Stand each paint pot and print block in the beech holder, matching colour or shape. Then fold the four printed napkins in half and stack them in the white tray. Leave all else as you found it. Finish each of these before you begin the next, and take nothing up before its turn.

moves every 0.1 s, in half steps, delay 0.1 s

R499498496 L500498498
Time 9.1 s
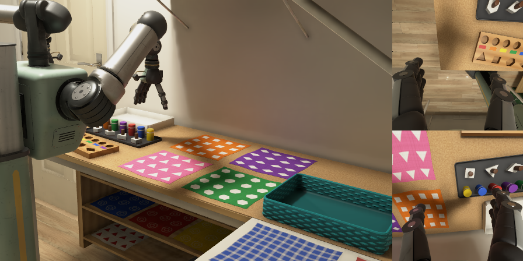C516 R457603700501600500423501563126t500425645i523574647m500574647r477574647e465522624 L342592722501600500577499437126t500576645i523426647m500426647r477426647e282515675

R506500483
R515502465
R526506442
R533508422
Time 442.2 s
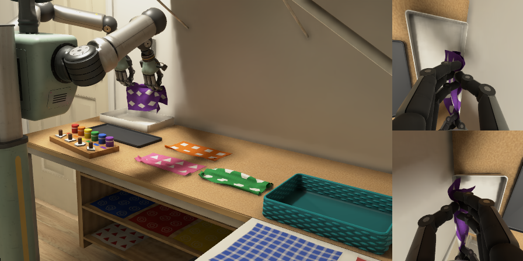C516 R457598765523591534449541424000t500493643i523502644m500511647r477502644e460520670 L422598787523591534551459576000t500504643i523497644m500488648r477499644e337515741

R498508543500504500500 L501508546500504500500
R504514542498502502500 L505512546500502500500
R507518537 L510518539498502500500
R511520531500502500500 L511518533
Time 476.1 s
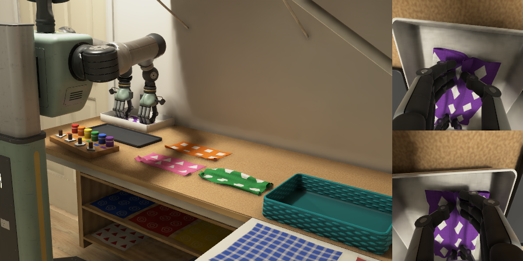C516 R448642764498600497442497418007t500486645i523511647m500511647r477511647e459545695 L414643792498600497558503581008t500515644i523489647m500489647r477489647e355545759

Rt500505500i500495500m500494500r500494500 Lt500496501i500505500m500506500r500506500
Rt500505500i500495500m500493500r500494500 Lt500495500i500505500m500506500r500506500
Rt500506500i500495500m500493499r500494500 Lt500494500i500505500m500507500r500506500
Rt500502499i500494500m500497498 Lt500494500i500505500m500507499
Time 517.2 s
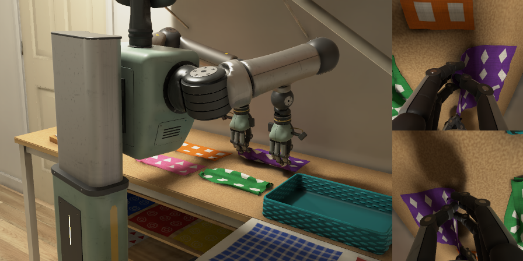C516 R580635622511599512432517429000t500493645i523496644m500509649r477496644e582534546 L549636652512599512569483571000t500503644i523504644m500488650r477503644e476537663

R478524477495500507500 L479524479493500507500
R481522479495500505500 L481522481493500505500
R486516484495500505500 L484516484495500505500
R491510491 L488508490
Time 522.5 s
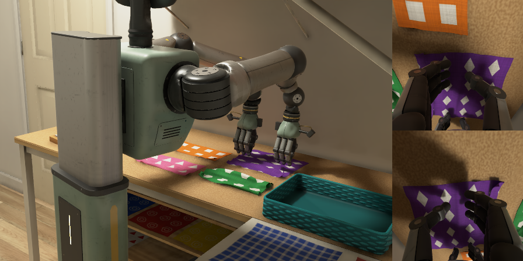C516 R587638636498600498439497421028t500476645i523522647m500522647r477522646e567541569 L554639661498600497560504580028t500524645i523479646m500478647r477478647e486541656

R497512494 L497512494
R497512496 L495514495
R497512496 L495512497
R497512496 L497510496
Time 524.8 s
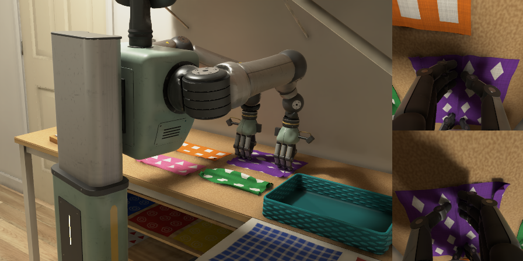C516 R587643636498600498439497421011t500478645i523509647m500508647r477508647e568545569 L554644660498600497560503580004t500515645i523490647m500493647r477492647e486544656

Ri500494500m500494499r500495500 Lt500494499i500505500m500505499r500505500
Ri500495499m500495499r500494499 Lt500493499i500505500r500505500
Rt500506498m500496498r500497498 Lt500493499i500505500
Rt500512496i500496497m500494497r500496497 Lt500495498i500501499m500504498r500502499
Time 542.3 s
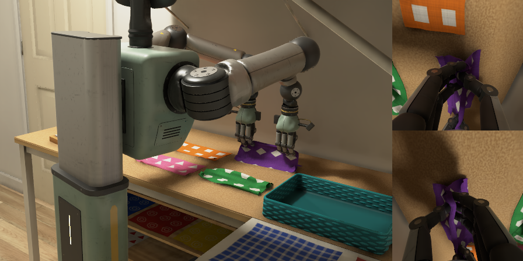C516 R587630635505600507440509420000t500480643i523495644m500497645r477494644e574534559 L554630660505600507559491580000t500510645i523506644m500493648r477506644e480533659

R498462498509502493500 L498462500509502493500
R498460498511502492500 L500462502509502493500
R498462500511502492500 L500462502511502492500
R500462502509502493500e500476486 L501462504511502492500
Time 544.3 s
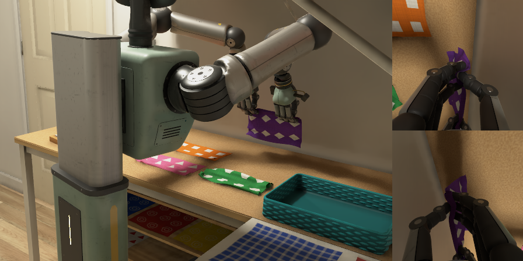C516 R587601640528591531438542433000t500480643i523494644m500497645r477494644e576518546 L557602669528591531562458567000t500510644i523506644m500493648r477506644e467517661

hold
hold
hold
hold
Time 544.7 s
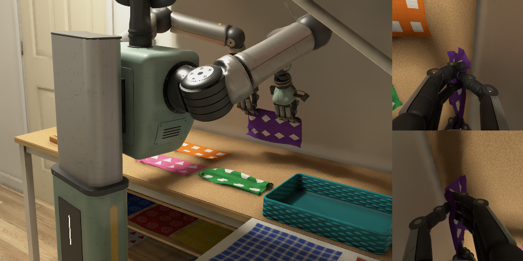C516 R587601640528591531438542433000t500480643i523494644m500497645r477494644e576518546 L557602669528591531562458567000t500510644i523506644m500493648r477506644e467517661

hold
hold
Lt500493497i500498500m500508496r500498500
Lt500489495i500497500m500500499r500497500
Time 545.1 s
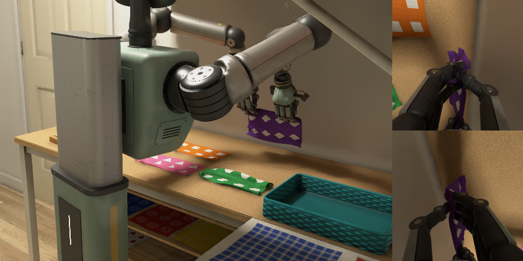C516 R587601640528591531438542433000t500480643i523494644m500497645r477494644e576518546 L557602669528591531562458567000t500510644i523506644m500493648r477506644e467517661

Li500497500r500497500
Li500497500m500502498r500497500
Li500496500r500497500
Li500496501m500506498r500497500
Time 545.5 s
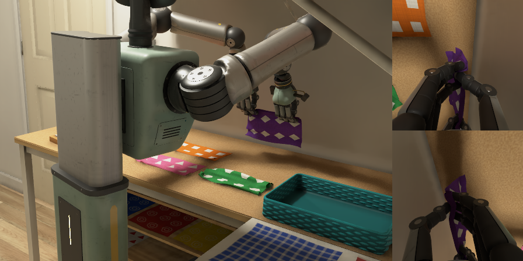C516 R587601640528591531438542433000t500480643i523494644m500497645r477494644e576518546 L557602669528591531562458567000t500506643i523503643m500489649r477502644e467517661

Li500495501m500507497r500496500
Li500495501r500495501
Li500495501r500495501
Li500494501r500494501
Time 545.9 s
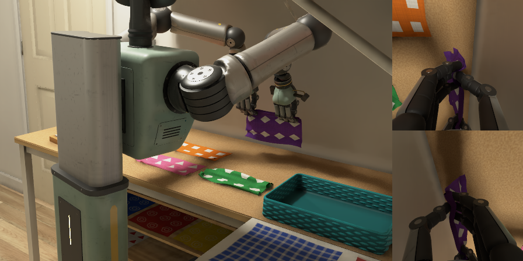C516 R587601640528591531438542433000t500480643i523494644m500497645r477494644e576518546 L557602669528591531562458567000t500505642i523498644m500489648r477498644e467517661

Li500494502r500494502
Li500494502r500494502
hold
hold
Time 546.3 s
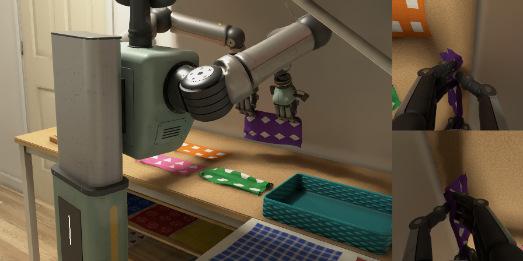C516 R587601640528591531438542433000t500480643i523494644m500497645r477494643e576518546 L557602669528591531562458567000t500505642i523491646m500489648r477491646e467517661

B500501500
B500506502
B500513504
B501521506
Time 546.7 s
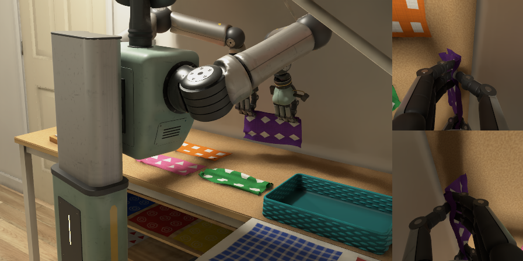C516 R587601641528591531438542433000t500480643i523494644m500497645r477494643e575518547 L556602669528591531562458567000t500505642i523489647m500489648r477489647e466517662

R495498505500500498500 L492498503500500498500 B501530508
R495498505 B501537511
B501544513
L496498501 B502550514
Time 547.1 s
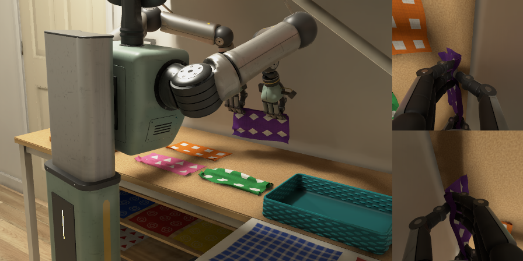C516 R576601653527591532440542432000t500480643i523494644m500497645r477494643e567518560 L545602681527591532560458568000t500505642i523489647m500489648r477489647e455517672

B502555515
B501559517
B501563519
B502566520
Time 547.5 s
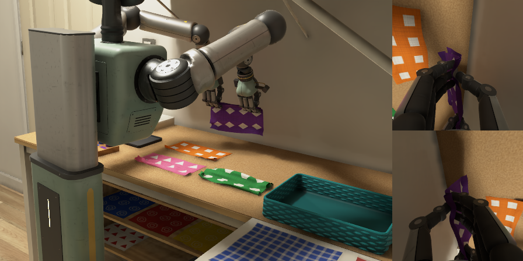C516 R555601677526591533444542429000t500480643i523494644m500497645r477494643e550518582 L522602703526591533556458571000t500505642i523489647m500489648r477489647e433517689

B502568520
B501569520
B501571520
B502569520
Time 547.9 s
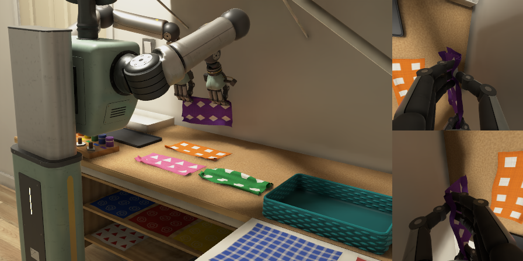C516 R526601705524591535448542426000t500480643i523494644m500497645r477494643e527518610 L491602729524591535552458574000t500505642i523489647m500489648r477489647e403517710

B502567520
B501564519
B501561518
B501557516
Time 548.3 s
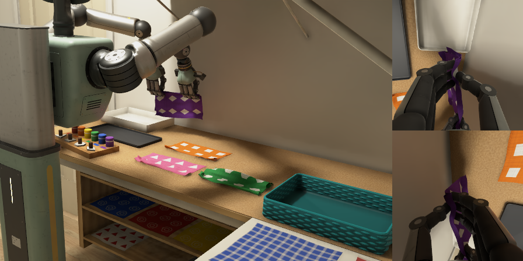C516 R495601731522591536453542423000t500480643i523494644m500497645r477494643e502518637 L460602753522591536547458578000t500505642i523489647m500489648r477489647e373517728

B502552515
B502545513
B501538511
B501530509
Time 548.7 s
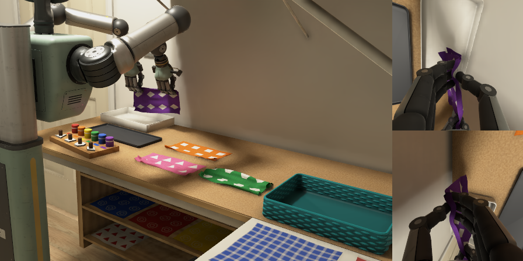C516 R470601750520591537457542420000t500480643i523494644m500497645r477494643e482518656 L434602771520591537543458580000t500505642i523489647m500489648r477489647e349517742

B501523507
B500515505
B500507502
hold
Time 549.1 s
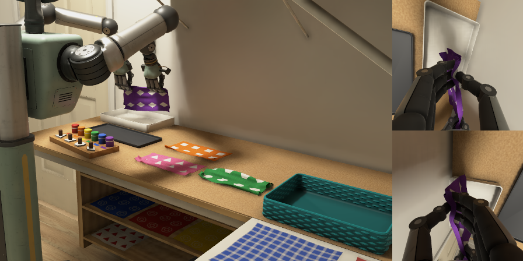C516 R459601759520591537458542420000t500480643i523494644m500497645r477494643e473518665 L422602778520591537542458581000t500505642i523489647m500489648r477489647e337517747

hold
hold
hold
hold
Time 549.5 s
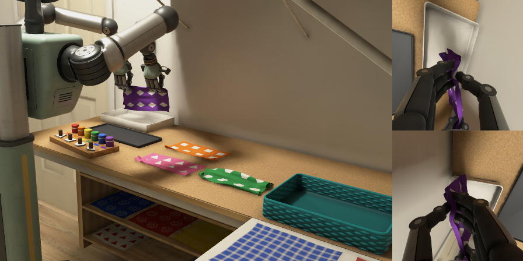C516 R459601759519591538458542420000t500480643i523494644m500497645r477494643e472518665 L422602778519591537542458580000t500505642i523489647m500489648r477489647e337517747

R498498498
hold
hold
R495500497 L496500499
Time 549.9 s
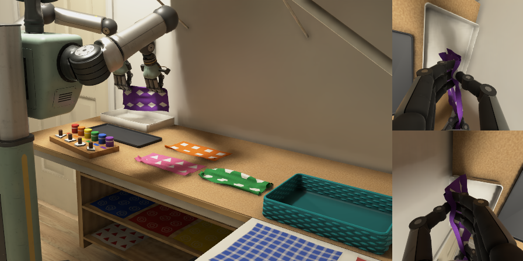C516 R459601759519591538458542420000t500480643i523494644m500497645r477494643e472518665 L422602778519591537542458581000t500505642i523489647m500489648r477489647e337517747

R487502496498502500500 L490502499500502500500
R479504493498504500500 L484504500498504500500
R471506492498504502500 L478504501496506503500
R468508490498506502500 L476504499496506503500
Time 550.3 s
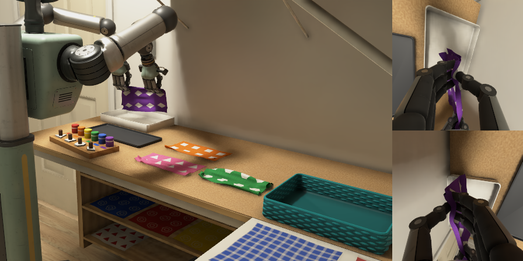C516 R456602758520591536456541420000t500480643i523494644m500497645r477494643e471518666 L419603778520591536544459580000t500505642i523489647m500489648r477489647e335518748

R470508490496506501500 L476504499498506500500
R471508492496506501500 L476506501498504500500
R469506492498506502500 L476506501496504503500
R470508490498506502500 L476506501496506503500
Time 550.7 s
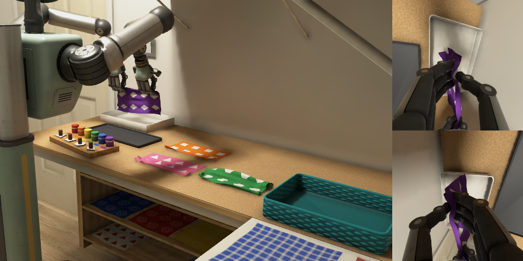C516 R449604756520592533452539421000t500480643i523494644m500497645r477494643e468518669 L414604779520592533547461579000t500505642i523489647m500489648r477489647e329518750

R470508490496504503500 L478506499498506502500
R470508490496504503500 L478506499498504502500
R470508490496506503500 L478506501496506501500
R472510490496506503500 L478506501496506501500
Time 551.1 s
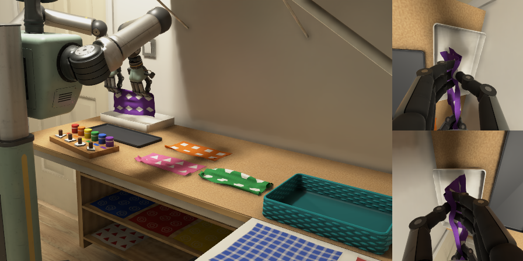C516 R443607755520593530449536422000t500480643i523494644m500497645r477494643e466519672 L409606779520593531551464578000t500505642i523489647m500489648r477489647e325519751

R473512494498506500500 L480510501496506503500
R479518495498504502500 L486516502
R490524497496502503500 L492522503496502503500
R498528500494500503500 L498526502497500505500
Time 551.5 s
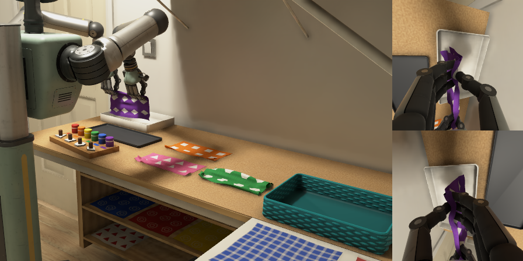C516 R437610754519594528445534423000t500480643i523494644m500497645r477494643e463521675 L405609780520594527554466577000t500505642i523489647m500489648r477489647e321521752

R502530502496500503500 L502528502497500505500
R504530501496500503500 L505526503496500503500
R507528505496500503500 L505524505496500503500
R509524509498500502500t500506498 L507524509496500503500
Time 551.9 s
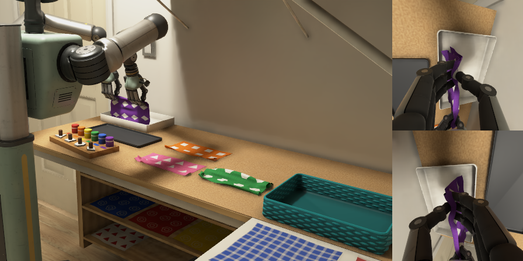C516 R438617755518596524445530422000t500480643i523494644m500497645r477494643e462525677 L406616782517595524555470578000t500505642i523489647m500489648r477489647e323524753

R512522510498500502500 L512524510
R512520512496500503500 L514522512498500502500
R512520514496500503500 L512520514496500503500e530508498
R512520516498500502500 L512520516e530510498
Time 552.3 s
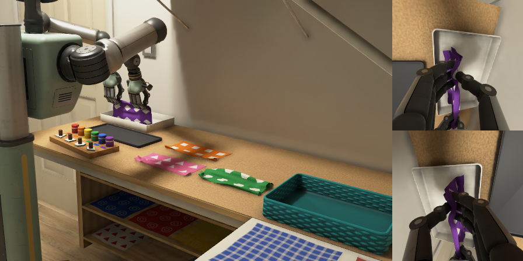C516 R440622758516596521444527421000t500480643i523494644m500497645r477494643e461529679 L408621785515596522556473579000t500505642i523489647m500489648r477489647e328528753

R514518516498500502500 L512520516498500502500
R514518514496500503500 L512520516496500503500
R512520514 L514518516
R512518516498500502500 L514518516498500502500
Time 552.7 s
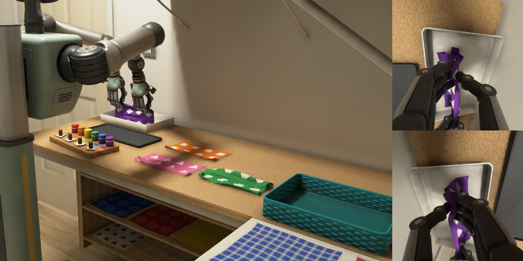C516 R443627762514597519444524421000t500480643i523494644m500497645r477494643e459533682 L411626789514597519556476579000t500505642i523489647m500489648r477489647e333530753

R512518514498500502500 L512520514496500503500
R514518514498500502500 L512520516496500503500
R514518516496500503500 L512520516
R514518516496500503500 L514520516498500502500
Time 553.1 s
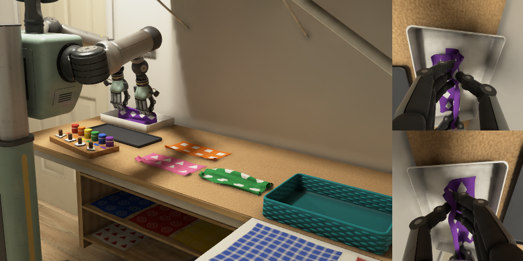C516 R446631766512598517443521420000t500480643i523494644m500497645r477494643e456537684 L414631793512598517557479580000t500505642i523489647m500489648r477489647e340534752

R512516514496500503500 L514520516496500503500
R512516514496500503500 L514520514496500503500
R512518514 L512518514496500503500
R514518516498500502500 L512520516
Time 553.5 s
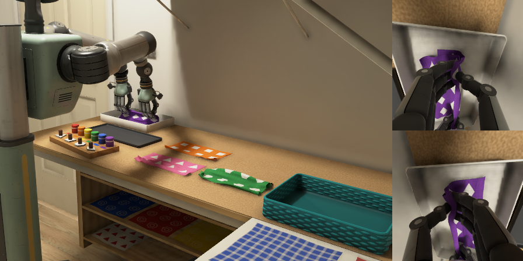C516 R449636770510599514443517420000t500480643i523494644m500497645r477494643e450542688 L417636797510599514557483580000t500505642i523489647m500489648r477489647e347539751

R514518514496500503500 L512518516498500502500
R512516512 L510520515
R510514511 L510516513
R509508509500500500500 L509512509498500500500
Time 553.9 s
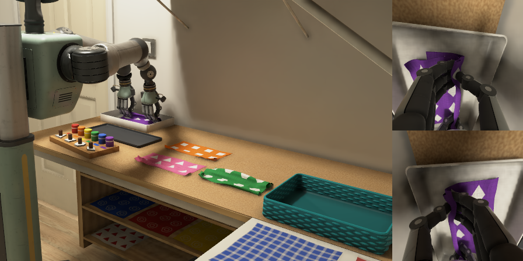C516 R452640774509599512443515419000t500480643i523494644m500497645r477494643e442549692 L419641801509599512557485581000t500505642i523489647m500489648r477489647e355544748

R505504505 L507506505
R502500500 L502504502
R499500494500500500500
Lm500508497
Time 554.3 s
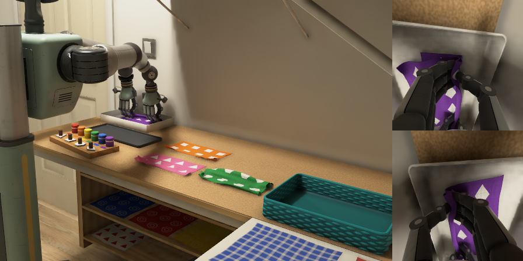C516 R453641776509599512443514419000t500480643i523494644m500498645r477494643e436554693 L421642803509599511557486581000t500505642i523489647m500489648r477489647e360548746

hold
R501498494
hold
hold
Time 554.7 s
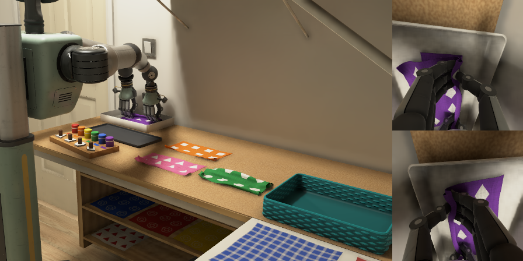C516 R453641776508599511443514419000t500480643i523494644m500498645r477494643e435555694 L421642803509599511557486581000t500505642i523489647m500489648r477489647e360548746

R498494486 L495492491502500500500
R493484481502500500500 L490484485
R489472477504500497500 L487474480504500497500
R484466474506500497500 L484468476506500497500
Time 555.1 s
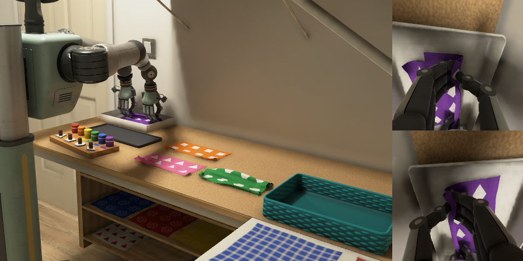C516 R452639775509599512443515419000t500480643i523494644m500498645r477494643e440551692 L420640801509599512557485580000t500505642i523489647m500489648r477489647e357546747

R482466472506500497500 L482464474506500497500
R482468474504500497500 L482466474503500495500
R482470474504500497500 L484468474503500495500
R482470474504500497500 L482470476504500497500
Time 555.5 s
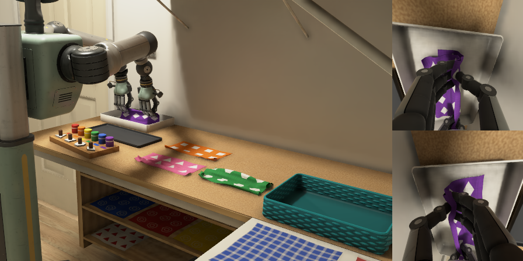C516 R448632770512598516443520420000t500480643i523494644m500498645r477494643e451542687 L416633796512598516557480580000t500505642i523489647m500489648r477489647e346538751

R484468474504500497500 L482470474504500497500
R484468472506500497500 L482468474506500497500
R482468474506500497500 L482468472506500497500
R482470474504500497500 L482470474504500497500
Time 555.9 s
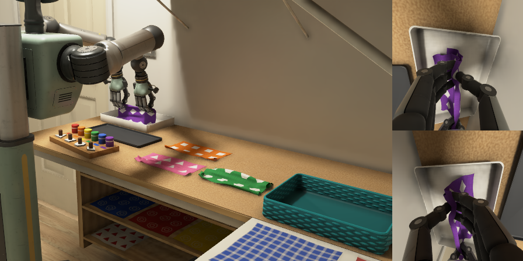C516 R445626764514597520444524421000t500480643i523494644m500498645r477494643e458536683 L413627791514597520556475579000t500505642i523489647m500489648r477489647e337533753

R482470474504500497500 L482470474504500497500
R484472474503500495500 L484470474503500495500
R484470474503500495500 L482470474503500495500
R482466476506500497500e502466488 L482468476506500497500
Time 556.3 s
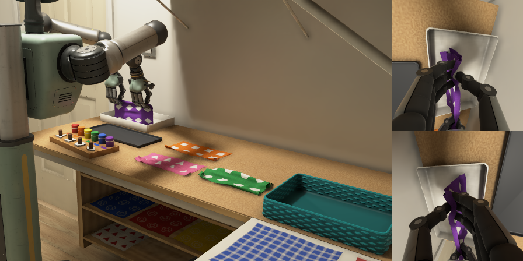C516 R441620759517596523445528422000t500480643i523494644m500498645r477494643e462532680 L409621786517596523555472578000t500505642i523489647m500489648r477489647e329529753

R482466476506500497500e498458486 L484468476506500497500
R484468476504500497500e498466488 L484466476504500497500
R484468476504500497500e501476490 L484468476504500497500
R485468478504500497500e502478488 L485468478506500497500
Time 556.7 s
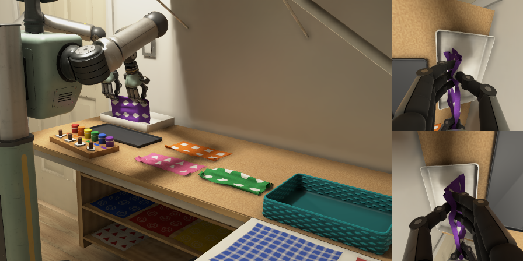C516 R438613754519595527445533423000t500480643i523494644m500498645r477494643e462523676 L405614781519595526554467577000t500505642i523489647m500489648r477489647e322525753

R484468476504500497500e496470486 L484470476506500497500
R484468474506500497500e490460485 L484468474504500497500
R482474472504500497500 L480476471504500497500
R479486469502500498500 L477484469
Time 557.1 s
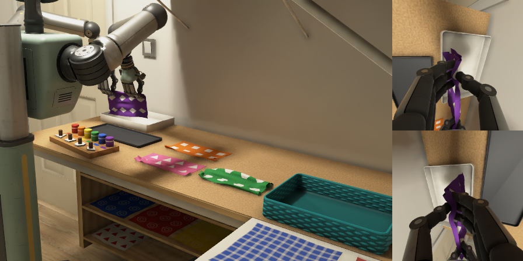C516 R434606749521593530446537424000t500480643i523494644m500498645r477494643e462516673 L402607776521593530554463576000t500505642i523489647m500489648r477489647e317522752

R477498469 L479498469e484494498
R480508471 L482510470e488498500
R484522476498500502500 L484522476498500502500e496508503
R492532485496500503500 L492532485496500503500e505514505
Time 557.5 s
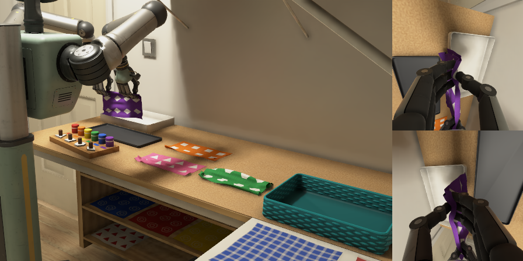C516 R430607743522593530446537424000t500480643i523494644m500498645r477494643e462514672 L397608770522593530554463576000t500505642i523489647m500489648r477489647e312520751

R499538494495500505500 L499536494494500503500
R502538502495500505500 L502536502495500505500
R510532511495500505500 L510530511495500505500
R517522520494500503500 L517520520494500503500
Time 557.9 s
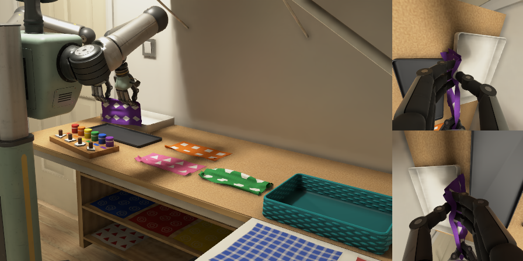C516 R429615743519595527445533423000t500480643i523494644m500498645r477494643e463519674 L397616770519595527555467577000t500505642i523489647m500489648r477489647e314523753

R522516525496500503500 L522516525496500503500
R522514527496500503500 L522512527496500503500
R522514527496500503500 L522510527496500503500
R522514527498500502500 L522510527496500503500
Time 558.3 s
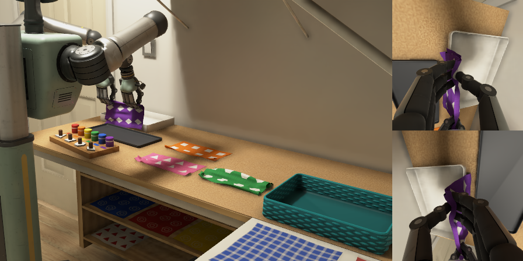C516 R434619749517596523445528422000t500480643i523494644m500498645r477494643e462523676 L402620776517596523555471578000t500505642i523489647m500489648r477489647e320526754

R522514527498500502500 L522512527496500503500
R522516527496500503500 L522514527496500503500
R522518525496500503500 L520516527498500502500
R520520523498500502500 L520520525498500502500
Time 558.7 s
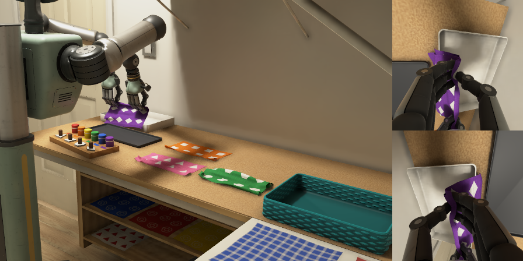C516 R439623756515597520444525421000t500480643i523494644m500498645r477494643e460527679 L407623783515597520556475579000t500505642i523489647m500489648r477489647e326529754

R520520523498500502500 L520520523498500502500
R520522523498500502500 L520520523498500502500
R520522523498500502500 L520522523498500502500
R520520523496500503500 L520522523496500503500
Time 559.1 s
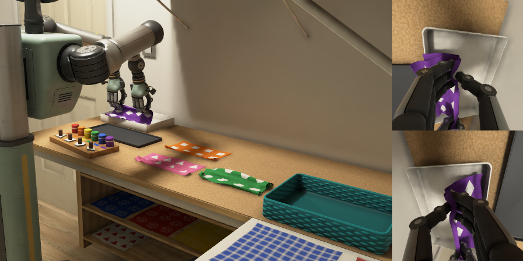C516 R443628762513597518444522421000t500480643i523494644m500498645r477494643e458532682 L411628789513597518556478580000t500505642i523489647m500489648r477489647e334533754

R520522523496500503500 L520522523496500503500
R517522522496500503500 L520522523496500503500
R517524522496500503500 L520524523496500503500
R519524521496500503500 L520524523496500503500
